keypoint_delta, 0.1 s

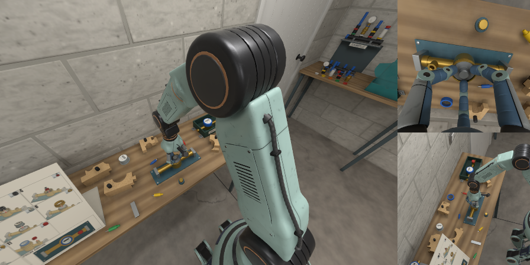R -115 580 386, 0 100 0, -97 0 -24, 29, tips 0 -22 146, 19 11 146, -20 11 147. Base. Camera 655, 0 73 69, 100 0 0

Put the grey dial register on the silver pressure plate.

R493489501504500501496500499t500500500i500500500m499501500 B500500500
